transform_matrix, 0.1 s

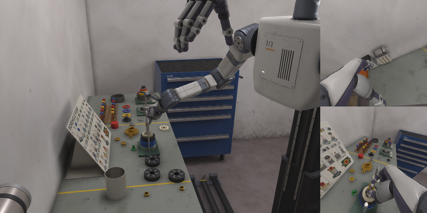R 401 -542 963, 42 -12 -90, -27 -96 0, 8, tips 15 30 124, 15 62 125, 7 45 64, -10 41 58, -22 41 52. L 530 191 1496, 0 0 -100, -100 0 0, 96, tips 15 12 123, 21 -106 124, 4 -106 125, -13 -107 122, -28 -104 102. Base. Camera 823 665 1589, -35 -85 -39, -92 38 -1
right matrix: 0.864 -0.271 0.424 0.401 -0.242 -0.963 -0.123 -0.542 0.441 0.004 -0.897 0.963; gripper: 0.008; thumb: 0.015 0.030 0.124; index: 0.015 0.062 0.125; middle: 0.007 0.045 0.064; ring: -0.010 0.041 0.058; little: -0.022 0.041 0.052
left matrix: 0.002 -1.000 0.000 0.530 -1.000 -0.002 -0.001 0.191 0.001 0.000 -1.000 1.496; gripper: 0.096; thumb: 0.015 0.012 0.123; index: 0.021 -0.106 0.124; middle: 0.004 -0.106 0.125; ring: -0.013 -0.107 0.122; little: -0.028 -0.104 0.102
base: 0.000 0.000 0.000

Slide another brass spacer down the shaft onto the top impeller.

right matrix: 0.864 -0.271 0.424 0.400 -0.243 -0.962 -0.122 -0.542 0.441 0.003 -0.898 0.942; gripper: 0.000; thumb: 0.015 0.038 0.122; index: 0.016 0.055 0.123; little: -0.021 0.041 0.052
left matrix: 0.002 -1.000 0.000 0.530 -1.000 -0.002 -0.002 0.191 0.002 0.000 -1.000 1.496
